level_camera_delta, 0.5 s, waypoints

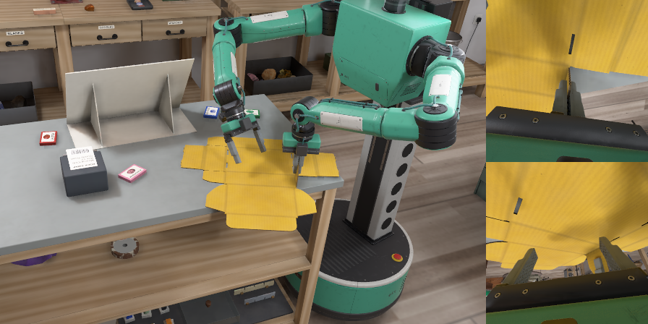R 87 908 1407, 41 79 -45, 74 -1 67, 100. L 235 917 1350, 0 100 0, 100 0 -2, 2. Base. Camera 1823, 4 56 83, 100 -7 0

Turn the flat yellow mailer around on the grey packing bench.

R500500500 L473500468499544501498
